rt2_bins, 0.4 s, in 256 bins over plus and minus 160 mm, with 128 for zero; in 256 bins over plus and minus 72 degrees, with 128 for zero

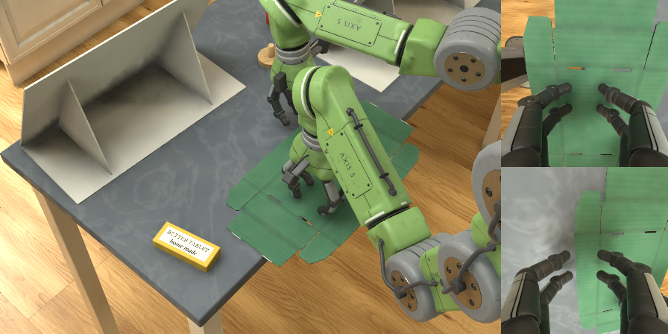R 567 -66 35, -17 0 -99, -99 0 17, 39, tips 18 -28 147, 18 27 147, -18 27 147, -18 -27 147. L 445 49 21, 0 0 -100, 100 0 0, 38, tips 19 28 147, 18 -27 146, -18 -27 146, -18 27 147. Base. Camera 32 656 1008, 43 -46 -78, -75 -66 -3

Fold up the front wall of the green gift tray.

0 127 127 127 128 130 128 174 128 128 128 128 128 128 128 128 128 128 128 128 127 127 121 128 118 129 174 128 128 128 128 128 128 128 128 128 128 128 128 128 128 128
